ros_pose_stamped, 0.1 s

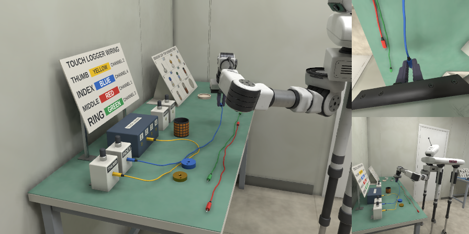R 637 -169 100, 11 -31 -94, 94 34 0, 12. Base. Camera 398 1232 563, 29 -89 -35, -95 -31 -1
pose: {position: {x: 0.6368, y: -0.1690, z: 0.1003}, orientation: {x: 0.567, y: 0.806, z: -0.097, w: 0.140}}
gripper: {position: 0.0116}
base: {forward: 0.0000, left: 0.0000, turn_left: 0.000}

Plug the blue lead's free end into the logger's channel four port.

pose: {position: {x: 0.6493, y: -0.1479, z: 0.1120}, orientation: {x: 0.521, y: 0.836, z: -0.089, w: 0.145}}
gripper: {position: 0.0000}
base: {forward: -0.0002, left: 0.0000, turn_left: 0.000}
